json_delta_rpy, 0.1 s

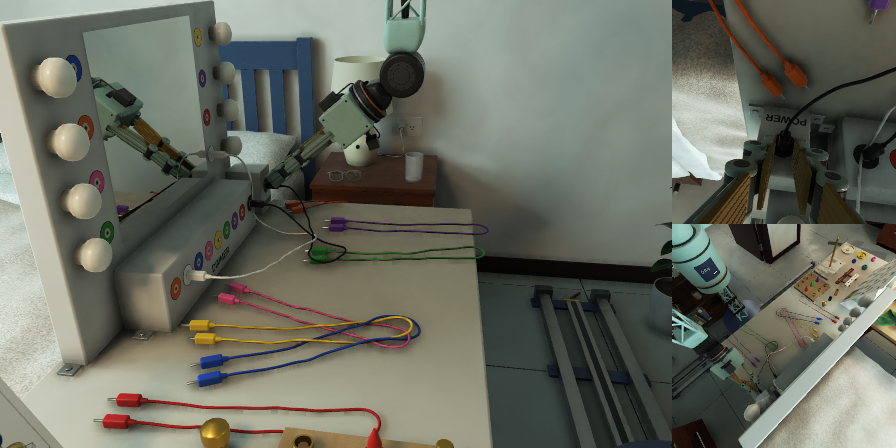R 912 -242 88, 77 -1 -64, 1 100 0, 21. Camera 585 869 479, 17 -90 -41, -98 -17 -2

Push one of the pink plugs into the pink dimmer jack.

{"arm": {"position": {"x": -11.5, "y": 0.8, "z": 10.3}}}
